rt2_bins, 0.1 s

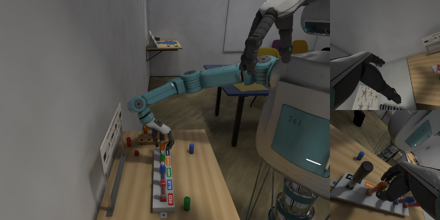R 438 -412 922, 0 2 -100, -69 72 1, 33, tips 15 23 124, 24 70 125, 7 71 126. L 472 27 1383, 0 0 -100, -100 0 0, 96, tips 15 12 123, 21 -106 124, 4 -106 125. Base. Camera 834 252 1465, -48 -77 -43, -85 53 -1

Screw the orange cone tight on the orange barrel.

0 128 128 128 128 129 166 168 128 128 128 128 128 128 128 128 128 128 128 128 128 128 128 0 128 128 128 128 128 128 128 128 128 128 128 128
